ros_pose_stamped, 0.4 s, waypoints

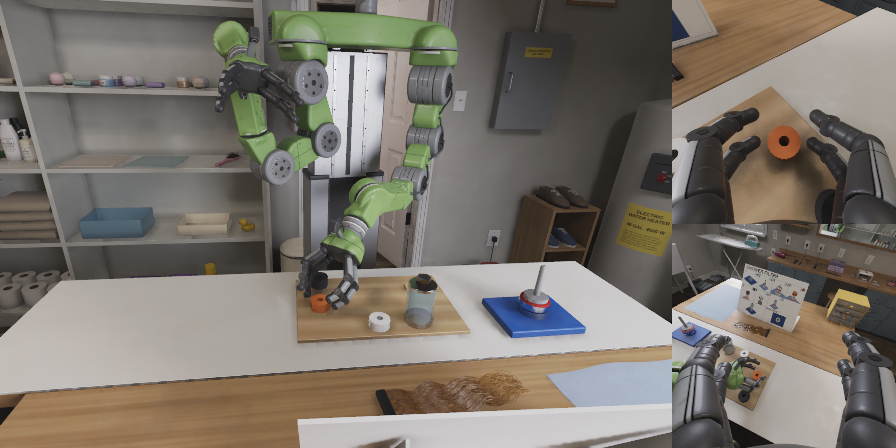R 378 -345 411, 89 11 -45, 19 -97 15, 126, tips 18 -74 147, 18 74 147, -18 74 147, -18 -74 147. L 495 -257 45, 49 -61 -63, -78 -63 0, 56, tips 18 36 146, 18 -36 147, -18 -36 146, -18 36 147. Base. Camera 1125 -434 468, -88 29 -38, 30 95 3
right_pose: {position: {x: 0.3783, y: -0.3454, z: 0.4111}, orientation: {x: 0.843, y: 0.123, z: 0.523, w: 0.013}}
right_gripper: {position: 0.1261}
right_thumb: {thumb_x: 0.0184, thumb_y: -0.0739, thumb_z: 0.1467}
right_index: {index_x: 0.0184, index_y: 0.0737, index_z: 0.1467}
right_middle: {middle_x: -0.0184, middle_y: 0.0737, middle_z: 0.1467}
right_ring: {ring_x: -0.0184, ring_y: -0.0737, ring_z: 0.1467}
left_pose: {position: {x: 0.4949, y: -0.2569, z: 0.0451}, orientation: {x: 0.814, y: -0.390, z: 0.389, w: 0.186}}
left_gripper: {position: 0.0555}
left_thumb: {thumb_x: 0.0184, thumb_y: 0.0357, thumb_z: 0.1464}
left_index: {index_x: 0.0184, index_y: -0.0358, index_z: 0.1468}
left_middle: {middle_x: -0.0184, middle_y: -0.0360, middle_z: 0.1464}
left_ring: {ring_x: -0.0184, ring_y: 0.0363, ring_z: 0.1467}
base: {forward: 0.0000, left: 0.0000, turn_left: 0.000}

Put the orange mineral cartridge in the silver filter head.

right_pose: {position: {x: 0.3781, y: -0.3455, z: 0.4111}, orientation: {x: 0.843, y: 0.123, z: 0.523, w: 0.014}}
right_thumb: {thumb_x: 0.0184, thumb_y: -0.0738, thumb_z: 0.1467}
right_index: {index_x: 0.0184, index_y: 0.0736, index_z: 0.1467}
right_middle: {middle_x: -0.0184, middle_y: 0.0736, middle_z: 0.1467}
right_ring: {ring_x: -0.0184, ring_y: -0.0736, ring_z: 0.1467}
left_pose: {position: {x: 0.4962, y: -0.2581, z: 0.0392}, orientation: {x: 0.816, y: -0.386, z: 0.389, w: 0.184}}
left_gripper: {position: 0.0437}
left_thumb: {thumb_x: 0.0184, thumb_y: 0.0276, thumb_z: 0.1455}
left_index: {index_x: 0.0184, index_y: -0.0245, index_z: 0.1449}
left_middle: {middle_x: -0.0184, middle_y: -0.0247, middle_z: 0.1449}
left_ring: {ring_x: -0.0184, ring_y: 0.0249, ring_z: 0.1448}
base: {forward: 0.0000, left: -0.0001, turn_left: 0.000}
